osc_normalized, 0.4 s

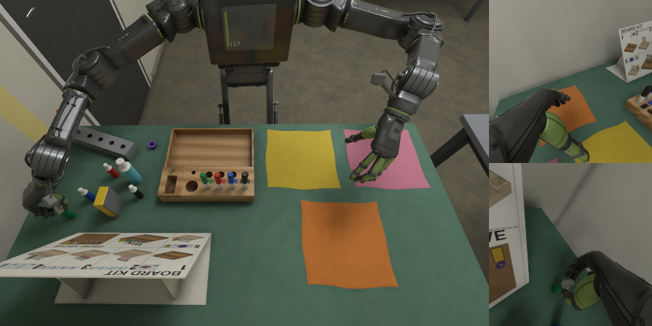R 579 -606 75, 0 -2 -100, 37 -93 2, 24, tips 15 27 124, 24 66 125, 6 66 125, -10 41 66, -22 39 60. L 522 256 203, -5 -46 -89, -99 11 0, 96, tips 15 12 123, 21 -106 124, 4 -106 125, -13 -107 122, -28 -104 102. Base. Camera 858 -33 760, -51 0 -86, 4 100 -2

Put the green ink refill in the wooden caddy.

[0.000, 0.000, 0.000, 0.000, 0.000, 0.000, 0.72, 0.001, 0.032, 0.002, 0.000, -0.045, 0.000, -0.005, -0.041, -0.002, 0.000, 0.000, 0.000, 0.000, 0.000, 0.000, 0.000, 0.000, 0.000, 0.000, 0.000, 0.000, -1.00, 0.000, 0.000, 0.000, 0.000, 0.000, 0.000, 0.000, 0.000, 0.000, 0.000, 0.000, 0.000, 0.000, 0.000, 0.000, 0.000, 0.000, 0.000]
